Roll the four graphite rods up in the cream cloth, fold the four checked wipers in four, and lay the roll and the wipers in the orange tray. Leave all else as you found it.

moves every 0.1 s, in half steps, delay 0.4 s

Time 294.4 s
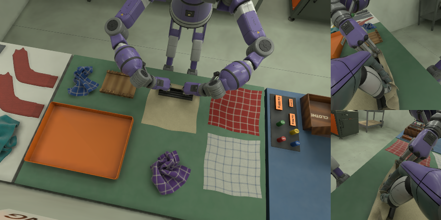C568 R496726376503593537599501490000t516542622i521556625m504558624r487553622e440675424 L533726369507593536598500481000t515460623i521446625m504447624r488450622e607671393

R498510479510504500500 L493510478510500497500
R499508484506502499500 L496508485507500497500
R499506492503502500500 L499504492t501496499
hold
hold
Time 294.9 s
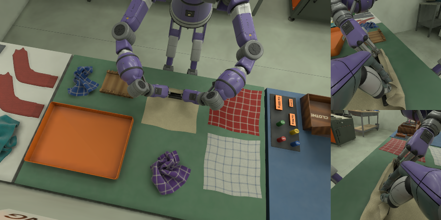C568 R495728370507589546599500485000t516542622i521556624m504558625r487553622e449676418 L532728363509589545598500481000t515460623i521446625m504447624r488450622e596673391

L500500500500500500500
hold
hold
R500500497497500500500 L500502497497500500500
R497500493494500501500e497490498 L499502492494500501500
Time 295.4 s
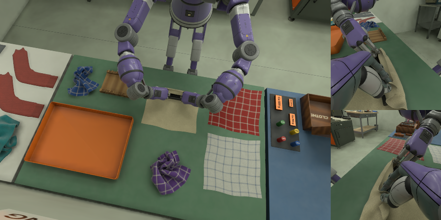C568 R495729369507588547599500484000t516542622i521556624m504558625r487553622e451676417 L532729362509588546598500481000t515460623i521446625m504447624r488450622e593673390

R496502488492502501500 L498502486492500501500
R497504483489502502500 L497502483489500502500
R497506483486502502500 L496504485488500504500
R496504485486502502500 L498504486488500504500
R496504485487502501500 L498506486488500504500
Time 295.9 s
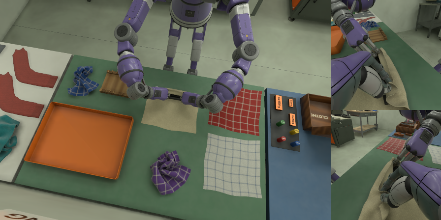C568 R495729367507590543599500484000t516542622i521556624m504558625r487553622e451675417 L532729360508590542598500481000t515460623i521446625m504447624r488450622e593673390

R498506486487500501500 L498506486486500502500
R498508486488502504500 L498508486486500502500
R498506486488502504500 L498508486486500502500
R496506488486502502500 L498508486488500504500
R498508489487502501500 L498508489489500502500
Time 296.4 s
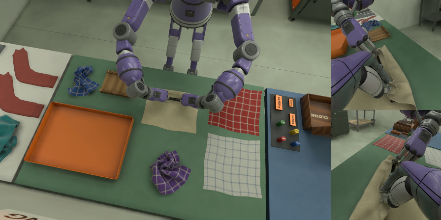C568 R494731363506594533598500483000t516542622i521556624m504558625r487553622e449675418 L531730356506594532598500481000t515460623i521446625m504447624r488450622e594673390

R499508492490502500500 L499508492490500500500
R499506494492500501500 L499506494492500501500
hold
hold
hold
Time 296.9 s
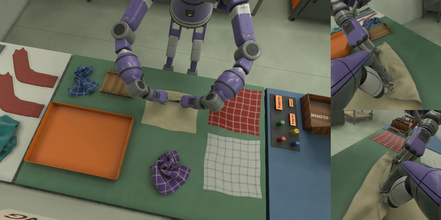C568 R494733360505597523598500481000t516542622i521556624m504558625r487553622e447675420 L530732353504597522598500481000t515460623i521446625m504447624r488450622e596673391

R500500497t500501500i499499500m500500499r500501500 Lt501498499i500503499m500499500r499498500
Rt500493501i500506500m500506500r500508501 Lt500506501i500495500m500492501r499492500
Rt499484502i500513501m500512501r500516500 L500502497t500515501i500486500m500486501r499479501
Rt499482502i500515501m500513501r500512500 Lt500517501i500483500m500484501r500484500
Rt500487501r500509499 Lr501491499
Ri500504500r500506500 Lr501495499
